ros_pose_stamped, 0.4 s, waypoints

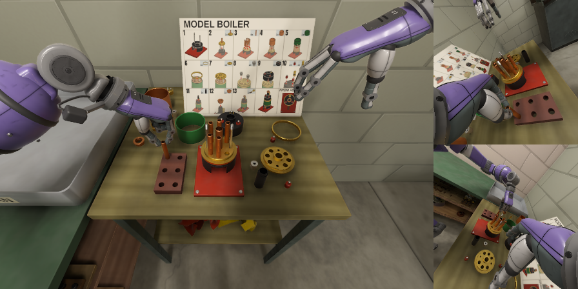R 472 -216 223, 0 0 -100, 26 96 0, 96, tips 15 -12 123, 21 106 124, 4 106 125, -13 107 122. L 491 136 87, 0 0 -100, -34 94 0, 0, tips 15 -37 125, 16 -59 126, 7 -44 69, -10 -40 61. Base. Head 0 48. Camera 186 0 412, 67 0 -74, 0 -100 0
right_pose: {position: {x: 0.4722, y: -0.2161, z: 0.2234}, orientation: {x: -0.133, y: -0.991, z: 0.000, w: 0.001}}
right_gripper: {position: 0.0960}
right_thumb: {thumb_x: 0.0149, thumb_y: -0.0120, thumb_z: 0.1231}
right_index: {index_x: 0.0211, index_y: 0.1056, index_z: 0.1242}
right_middle: {middle_x: 0.0039, middle_y: 0.1063, middle_z: 0.1253}
right_ring: {ring_x: -0.0125, ring_y: 0.1067, ring_z: 0.1216}
left_pose: {position: {x: 0.4911, y: 0.1363, z: 0.0873}, orientation: {x: -0.171, y: 0.985, z: 0.001, w: 0.000}}
left_gripper: {position: 0.0000}
left_thumb: {thumb_x: 0.0154, thumb_y: -0.0368, thumb_z: 0.1246}
left_index: {index_x: 0.0160, index_y: -0.0590, index_z: 0.1256}
left_middle: {middle_x: 0.0067, middle_y: -0.0436, middle_z: 0.0694}
left_ring: {ring_x: -0.0099, ring_y: -0.0404, ring_z: 0.0612}
base: {forward: 0.0000, left: 0.0000, turn_left: 0.000}
head: {pan: -0.001, tilt: 0.838}

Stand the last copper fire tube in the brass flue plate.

right_pose: {position: {x: 0.4722, y: -0.2162, z: 0.2234}, orientation: {x: -0.133, y: -0.991, z: 0.000, w: 0.001}}
left_pose: {position: {x: 0.4624, y: 0.1001, z: 0.1375}, orientation: {x: -0.114, y: 0.993, z: 0.001, w: 0.000}}
left_gripper: {position: 0.0003}
left_thumb: {thumb_x: 0.0160, thumb_y: -0.0448, thumb_z: 0.1222}
left_index: {index_x: 0.0175, index_y: -0.0518, index_z: 0.1231}
left_middle: {middle_x: 0.0067, middle_y: -0.0436, middle_z: 0.0651}
left_ring: {ring_x: -0.0099, ring_y: -0.0408, ring_z: 0.0580}
